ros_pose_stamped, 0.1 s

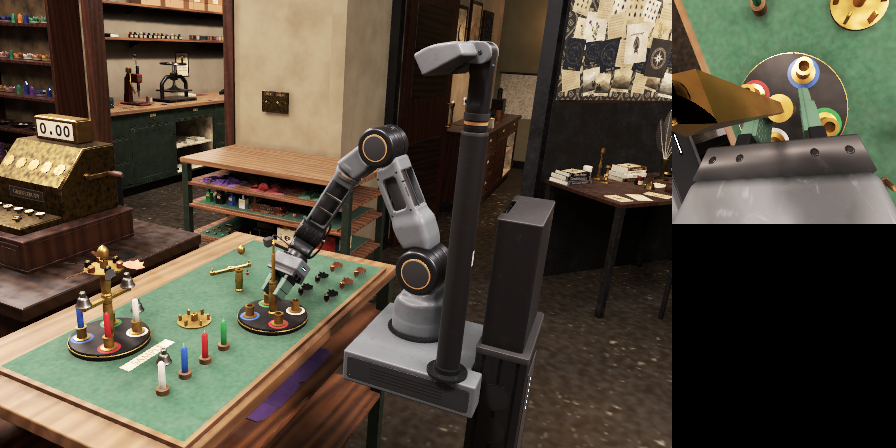R 435 95 93, 18 69 -70, 97 -26 0, 34. Base. Camera -301 1276 731, 41 -86 -30, -90 -44 4
pose: {position: {x: 0.4350, y: 0.0953, z: 0.0928}, orientation: {x: -0.731, y: -0.562, z: -0.306, w: 0.235}}
gripper: {position: 0.0344}
base: {forward: 0.0000, left: 0.0000, turn_left: 0.000}

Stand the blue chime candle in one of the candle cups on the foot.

pose: {position: {x: 0.4335, y: 0.0890, z: 0.1004}, orientation: {x: -0.732, y: -0.563, z: -0.305, w: 0.235}}
